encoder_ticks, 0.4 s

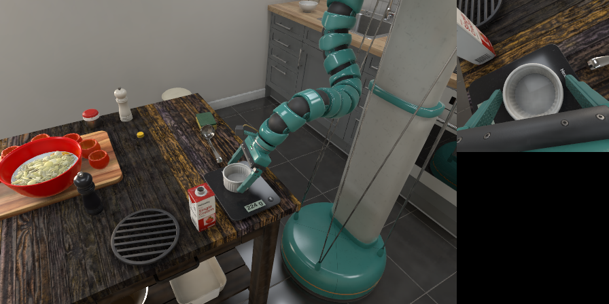R joints -16 5 -23 25 -62 -26 22, 632 23 52, 56 -15 -81, -25 -97 0, 110. Torso joints 830. Camera 978 631 702, -36 -69 -62, -89 46 0
1864,2105,1784,2330,1339,1751,2298,110,830

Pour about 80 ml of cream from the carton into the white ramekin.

1849,2110,1784,2336,1332,1742,2287,110,830
